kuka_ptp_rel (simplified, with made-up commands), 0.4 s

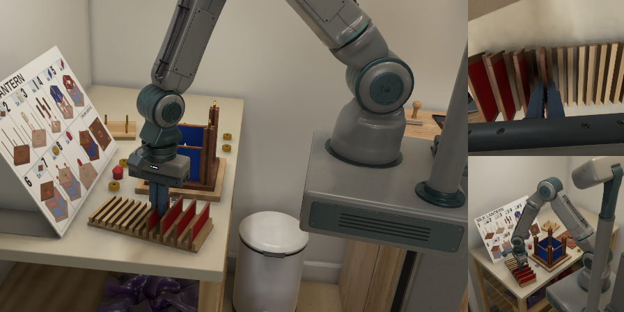R joints -13 42 16 118 -28 23 -34, 454 192 48, 0 0 -100, 100 -10 0, 4. Torso joints 549. Base. Camera 170 1045 619, 14 -89 -44, -98 -20 8

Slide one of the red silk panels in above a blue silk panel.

PTP_REL {A1 4.34, A2 -7.82, A3 3.80, A4 1.38, A5 4.90, A6 6.31, A7 -0.67}
GRIP(0.0)
